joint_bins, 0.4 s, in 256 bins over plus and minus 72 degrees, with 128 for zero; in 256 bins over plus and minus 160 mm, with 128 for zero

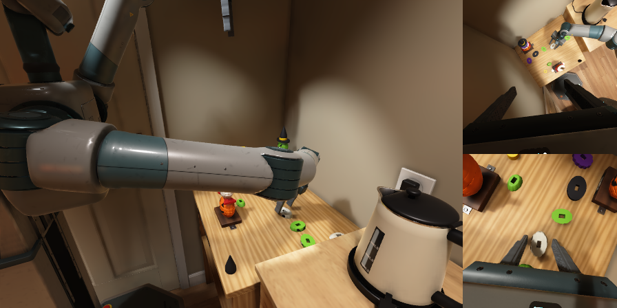R joints 78 17 -98 57 -76 66 -68, 729 -72 34, -7 30 -95, 97 23 0, 64. L joints 152 -16 147 48 33 109 140, 612 180 713, 6 -3 -100, -48 -88 0, 128. Torso joints 712. Base. Camera 253 -659 577, 36 85 -38, 92 -40 -3

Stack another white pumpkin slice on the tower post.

127 127 128 126 128 127 127 128 128 128 128 128 128 128 128 255 128 128 128 128
